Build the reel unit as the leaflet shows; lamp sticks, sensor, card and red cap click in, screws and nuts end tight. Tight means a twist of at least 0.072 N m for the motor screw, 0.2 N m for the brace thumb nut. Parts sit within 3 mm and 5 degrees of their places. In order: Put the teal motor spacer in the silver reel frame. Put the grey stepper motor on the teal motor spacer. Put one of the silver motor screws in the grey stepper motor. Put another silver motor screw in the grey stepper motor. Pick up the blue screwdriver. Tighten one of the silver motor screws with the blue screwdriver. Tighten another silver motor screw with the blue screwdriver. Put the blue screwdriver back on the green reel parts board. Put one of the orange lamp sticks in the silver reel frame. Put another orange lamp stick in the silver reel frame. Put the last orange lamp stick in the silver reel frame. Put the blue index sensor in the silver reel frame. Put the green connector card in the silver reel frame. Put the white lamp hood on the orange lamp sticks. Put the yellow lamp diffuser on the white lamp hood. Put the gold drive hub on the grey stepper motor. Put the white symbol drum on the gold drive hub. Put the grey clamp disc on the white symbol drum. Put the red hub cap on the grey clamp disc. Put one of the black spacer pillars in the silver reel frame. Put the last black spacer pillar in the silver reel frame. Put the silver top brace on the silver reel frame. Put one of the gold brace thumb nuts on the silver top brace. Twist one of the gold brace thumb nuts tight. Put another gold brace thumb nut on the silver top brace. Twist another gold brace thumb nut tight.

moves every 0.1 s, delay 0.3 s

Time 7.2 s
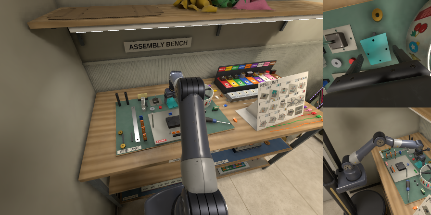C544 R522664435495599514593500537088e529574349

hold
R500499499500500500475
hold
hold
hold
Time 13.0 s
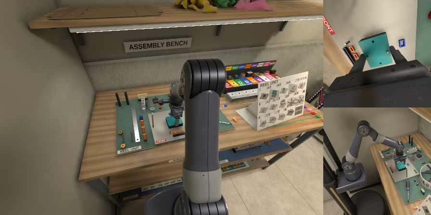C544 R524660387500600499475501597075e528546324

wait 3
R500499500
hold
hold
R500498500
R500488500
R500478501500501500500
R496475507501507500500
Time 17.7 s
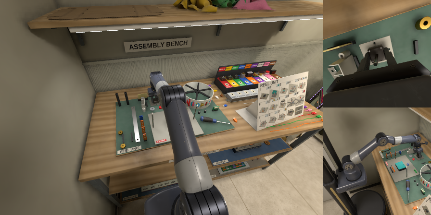C544 R493666440495598517597500526042e513584351

hold
R501487499
R503476496
R511471482
R521476465
R528480453
R530486448
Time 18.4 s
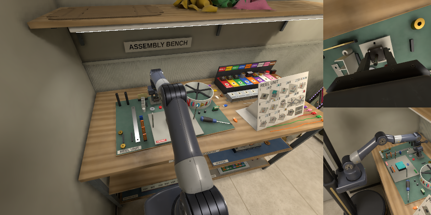C544 R494660439495598517597500526041e514581350

R531488446
R532488445499501500500
R531488446
R531488447
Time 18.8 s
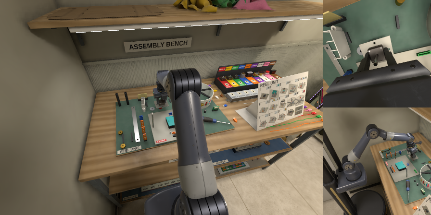C544 R505653419495598517597500526041e520559337

R529490449
R525494456500501499500
R516505473
R506515490
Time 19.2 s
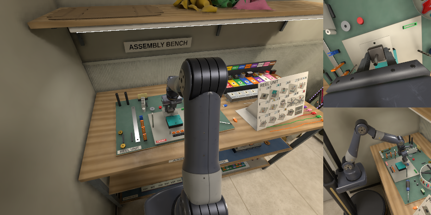C544 R518649396495598517597500525041e527543320

R501513499
hold
hold
hold
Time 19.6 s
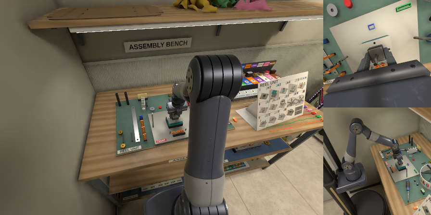C544 R524651387496598517597500524041e530539313

hold
R501500500
R501502500
R501503500
R500504499
R500504499
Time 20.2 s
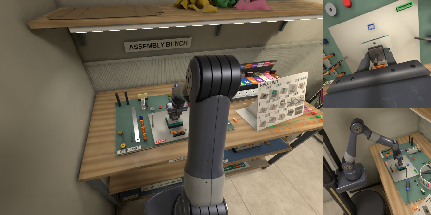C544 R524653387496598517597500524041e530539314

R500505499
R501505499
R501504499
R501502499
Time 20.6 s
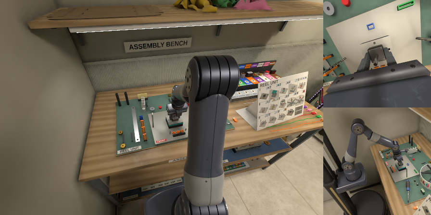C544 R524655387496598517597500524041e530540315

R500499499500500500500
hold
hold
hold
hold
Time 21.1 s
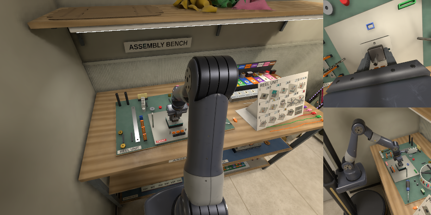C544 R524656387496598517597500524042e530540316

hold
R501499500500500500510
hold
hold
R500500499
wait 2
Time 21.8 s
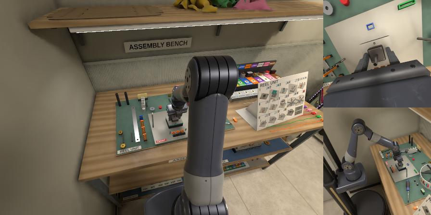C544 R524656387496598517597500524051e530540316

R501498499
R501490499
R501479499
R500468500
R501462500
R503464502499502500500
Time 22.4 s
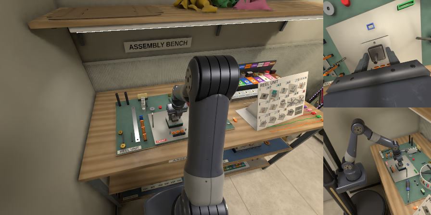C544 R524653387496598517597500524051e530540315

R507469507499506501500
R514486515498514502500
R521501523496521503461
R528511529495528503500
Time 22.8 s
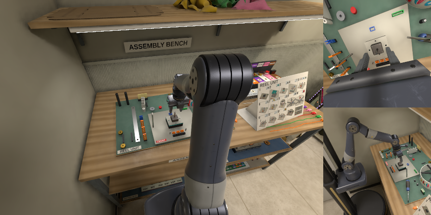C544 R524640388496599517597500523051e531536307

R532513532495532503500
R537513529495534502500
R541513524495534502500
R544513517496534501500
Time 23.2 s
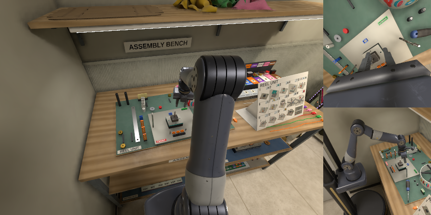C544 R534639398497599512599505487033e533540315

R545513511496533501500
R542511507496530500500
R537510504497525500500
R530513502498520499500
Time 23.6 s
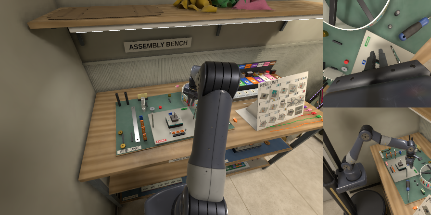C544 R552645408499600505580504440012e540549328

R523517501498516499500
R513520500499510500500
R505518500500504500500
R501511499
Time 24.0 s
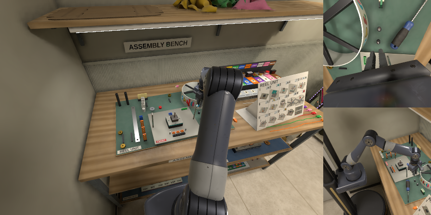C544 R567651410500600501554501416012e548556334

hold
hold
hold
hold
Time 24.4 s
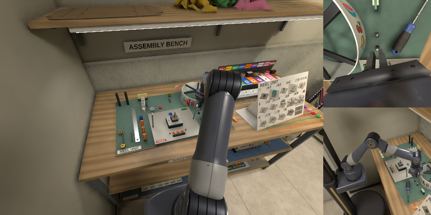C544 R570657410500600500548500413012e550560337

R500505499
R500510498
R500512498
R500510499
R499506499
hold
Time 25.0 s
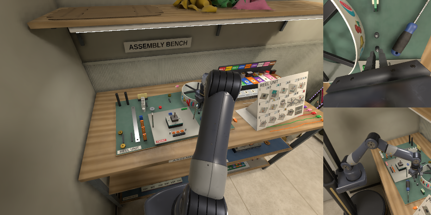C544 R569659410500600500549500413012e550561338

R500499499
hold
hold
R500501499
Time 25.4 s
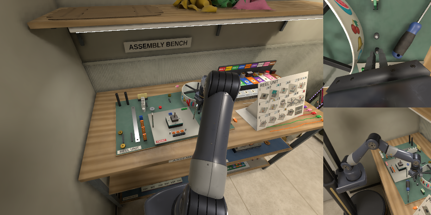C544 R569662410500600500549500413012e550562339

R500502499
R500503499
R500503499
R500503499
R500503499
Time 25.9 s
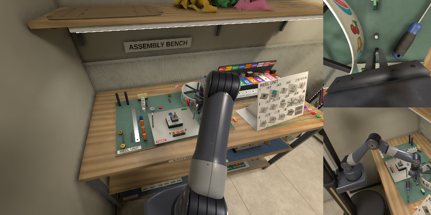C544 R569663410500600500549500413012e550562339

hold
R500499499
hold
hold
hold
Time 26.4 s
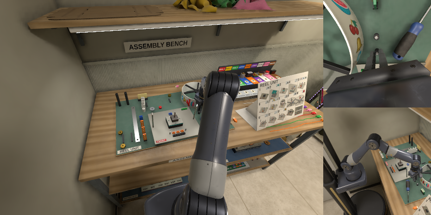C544 R569664410500600500549500413013e551563339

hold
hold
R500499499500500500487
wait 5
R500490499
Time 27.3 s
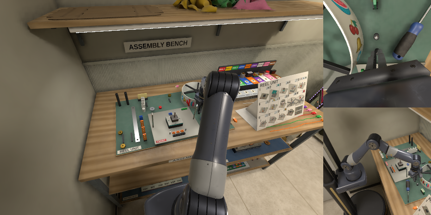C544 R569664410500600500549500413008e551563339

R499480499
R496472499
R490468499500501500500
R472473497500505500500
R455482494500508500500
R446487487500509500500
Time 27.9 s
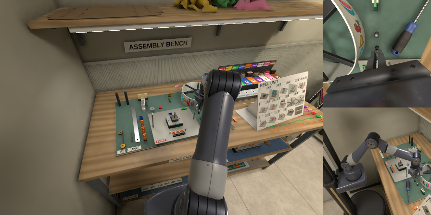C544 R569657410500600500549500413008e550560337

R448487479500509500500
R455487468500510501500
R463490461500509501500
R471499462500508501500
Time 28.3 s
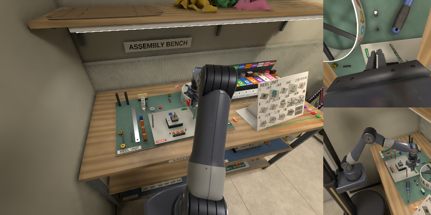C544 R552648407501600500540500408008e541553332

R481510472499506500500
R490518485
R497519495
R501512499
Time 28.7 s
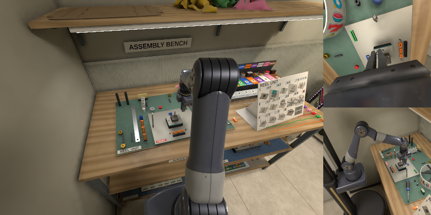C544 R535645393500600501527501404008e534543320

hold
hold
hold
hold
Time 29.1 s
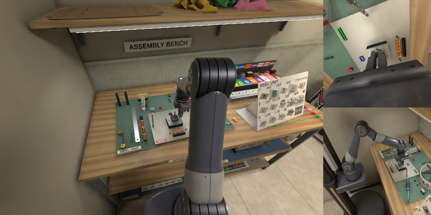C544 R533652389500600499525499403008e532544321

R500501499501500500500
R500503499
R500504499
R501504499
R501504499
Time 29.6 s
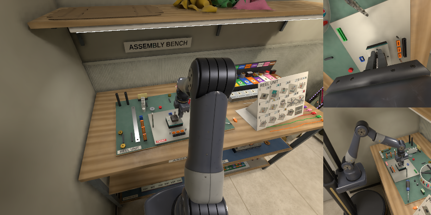C544 R533653389500600500525500403008e532544321

R500504499
R500504499
R500504500
R501504500
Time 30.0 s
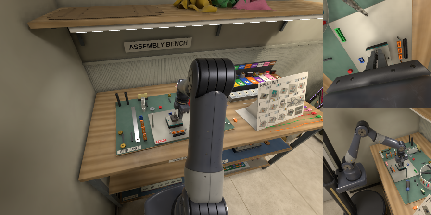C544 R533654389500600500525500403008e532544322

R501504499
R500504499
R500503499
R500499499
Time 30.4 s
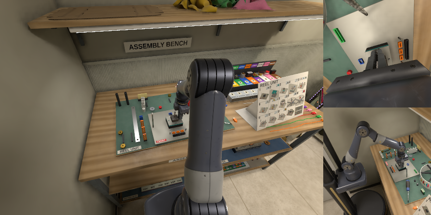C544 R533657389500600500525500403008e532545323

hold
hold
hold
hold
hold
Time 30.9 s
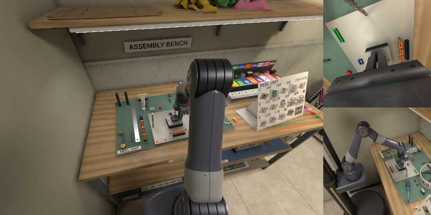C544 R533657389500600500525500403008e532545323

R500499499500500500510
R500499499500500500508
hold
hold
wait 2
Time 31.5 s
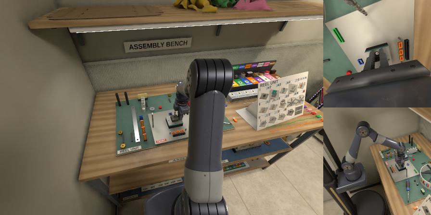C544 R533657389500600500525500403016e532545323

R501489500
R502479501
R511477511500502500500
R522481523500504500497
R533490533500506500500
R540498537500507500500
R546502535500508500500
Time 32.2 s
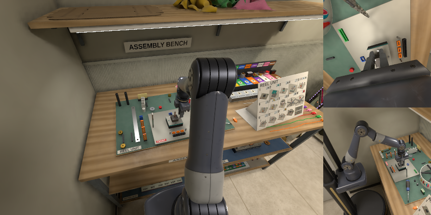C544 R534650391501600501524500403016e533544322

R551502528500509500500
R554502519501508500500
R556503512501508500500
R551507507501507499500
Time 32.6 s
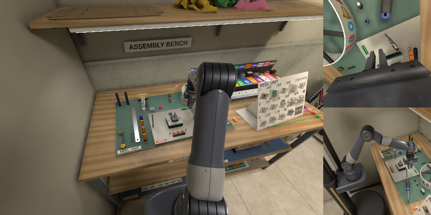C544 R551648406500600500513500401013e541552331

R542513504500505499500
R524517501500503500500
R509518500
R501510499
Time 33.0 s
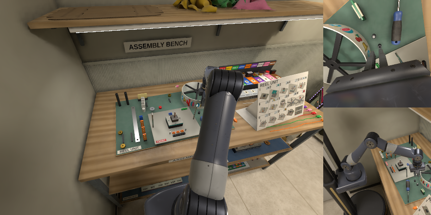C544 R574650412500600500501500400013e552560337

R500503499
hold
hold
hold
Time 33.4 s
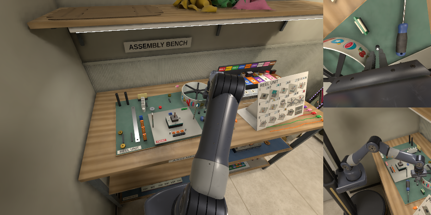C544 R580657413500600500499500400013e556565339

hold
R499499499
hold
R499499499
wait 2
R500505499
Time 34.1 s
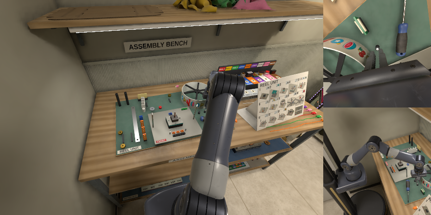C544 R580657413500600500499500400013e555565339

R500510498
R499512498
R499509499
R500505499
R500501499
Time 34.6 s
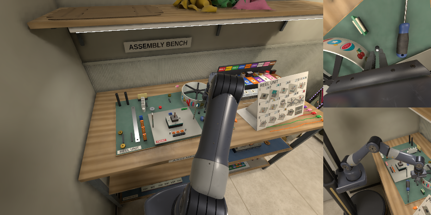C544 R580660413500600500499500400013e556565340

hold
R500499499
hold
R500501499
R500502499
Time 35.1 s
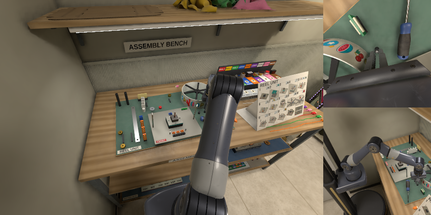C544 R580662413500600500499500400013e556566340

R500503499
R500503499
R500503499
R500503499
hold
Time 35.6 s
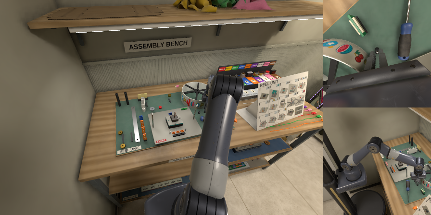C544 R580663413500600500499500400013e556567341

R500499499
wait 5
R500499499500500500487
hold
hold
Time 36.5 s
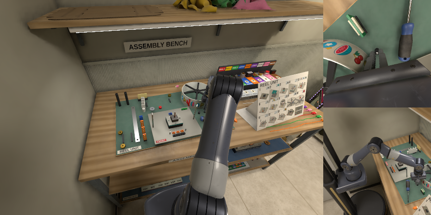C544 R580664413500600500499500400013e556567341

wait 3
R499490499
R499478499
R498466499
R493461498
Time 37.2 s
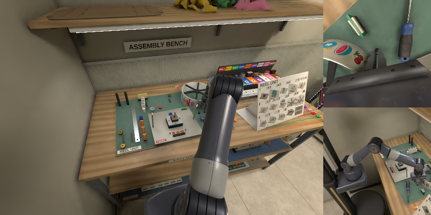C544 R580664413500600500499500400008e556567341

R475464496500498500500
R456471493500495500500
R444476491500494500500
R441479489500494500500
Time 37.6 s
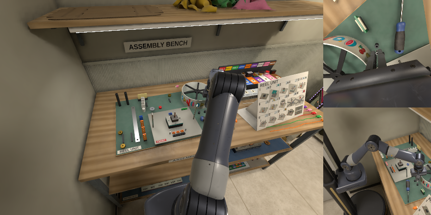C544 R579652412500600500499500400008e554562337

R443481485500494500500
R445481480500494500500
R446480474500494501500
R449480470499494501500
